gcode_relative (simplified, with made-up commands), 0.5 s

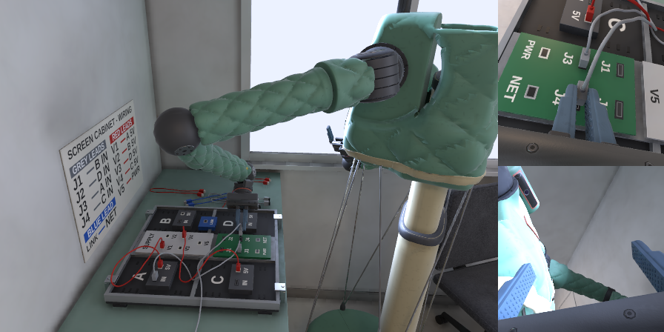R 244 -188 1178, 20 47 86, 98 -15 -14, 110. L 418 364 953, -34 69 -64, 90 44 0, 11. Base. Camera -108 1272 1664, 44 -80 -41, -87 -48 1

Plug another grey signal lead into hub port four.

T2 G91 G1 X-1.2 Y1.0 Z0.6 A0.0 B0.0 C0.0 S0.0
